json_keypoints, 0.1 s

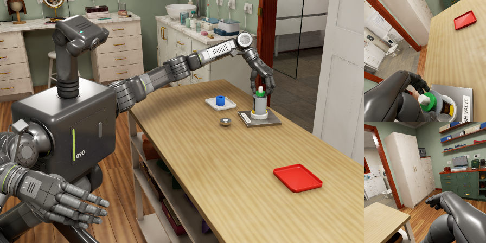R 390 -302 227, 50 65 -58, 87 -42 28, 96, tips 15 -12 123, 21 106 124, 4 106 125, -13 107 122, -28 104 102. L 405 717 128, 0 -1 -100, -98 20 0, 42, tips 15 -18 124, 23 -75 126, 6 -75 125, -9 -40 65, -21 -39 59. Base. Camera 888 -785 699, -46 79 -41, 87 49 -2
{"right": {"points": [330.4, -379.8, 296.4, 339.8, -278.0, 210.9, 440.2, -326.4, 243.0], "thumb": [14.9, -12.0, 123.1], "index": [21.1, 105.6, 124.2], "middle": [3.9, 106.3, 125.3], "ring": [-12.6, 106.7, 121.6], "little": [-28.2, 104.3, 102.2]}, "left": {"points": [405.0, 718.1, 247.7, 374.6, 723.2, 127.7, 435.4, 711.0, 127.8], "thumb": [15.2, -18.4, 124.4], "index": [23.5, -75.4, 125.6], "middle": [5.8, -75.4, 125.3], "ring": [-9.4, -40.1, 65.5], "little": [-21.0, -39.0, 59.4]}, "base": [0.0, 0.0, 0.000]}

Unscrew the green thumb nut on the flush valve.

{"right": {"points": [330.8, -380.0, 296.3, 340.2, -278.1, 210.9, 440.6, -326.5, 242.9]}, "left": {"points": [405.3, 717.2, 250.3, 380.0, 726.6, 130.3, 430.7, 707.8, 130.3], "thumb": [15.2, -22.4, 124.4], "index": [23.5, -70.5, 125.6], "middle": [6.8, -70.4, 125.3], "ring": [-9.5, -40.1, 65.5], "little": [-20.7, -38.9, 59.5]}, "base": [-0.1, 0.0, 0.000]}
